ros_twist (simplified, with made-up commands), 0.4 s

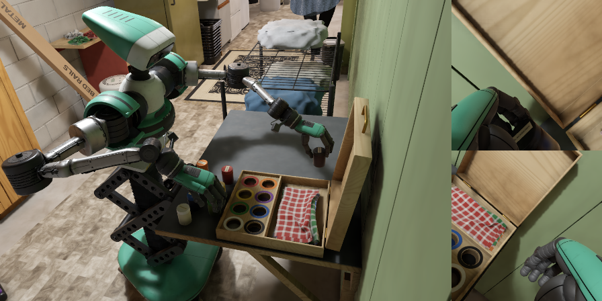R 426 -373 201, 14 2 -99, 99 9 14, 35, tips 15 22 124, 21 71 125, 4 72 125, -13 72 122, -27 73 109. L 701 25 128, 33 -5 -94, -93 16 -33, 39, tips 15 -14 124, 21 -69 125, 4 -68 125, -12 -63 122, -28 -66 110. Base. Camera 721 -1034 837, -28 79 -55, 96 28 -8

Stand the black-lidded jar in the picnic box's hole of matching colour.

right_twist: {linear: {x: 0.000, y: 0.000, z: 0.000}, angular: {x: 0.00, y: 0.00, z: 0.00}}
right_gripper: {position: 0.035}
right_thumb: {thumb_x: 0.000, thumb_y: 0.000, thumb_z: 0.000}
right_index: {index_x: 0.000, index_y: 0.000, index_z: 0.000}
right_middle: {middle_x: 0.000, middle_y: 0.000, middle_z: 0.000}
right_ring: {ring_x: 0.000, ring_y: 0.000, ring_z: 0.000}
right_little: {little_x: 0.000, little_y: 0.000, little_z: 0.000}
left_twist: {linear: {x: -0.059, y: -0.116, z: -0.005}, angular: {x: -0.01, y: 0.00, z: -0.10}}
left_gripper: {position: 0.024}
left_thumb: {thumb_x: 0.000, thumb_y: 0.000, thumb_z: 0.000}
left_index: {index_x: 0.000, index_y: 0.000, index_z: 0.000}
left_middle: {middle_x: 0.000, middle_y: 0.000, middle_z: 0.000}
left_ring: {ring_x: 0.000, ring_y: 0.000, ring_z: 0.000}
left_little: {little_x: 0.000, little_y: 0.000, little_z: 0.000}
cmd_vel: {linear: {x: 0.000, y: 0.000}, angular: {z: 0.000}}
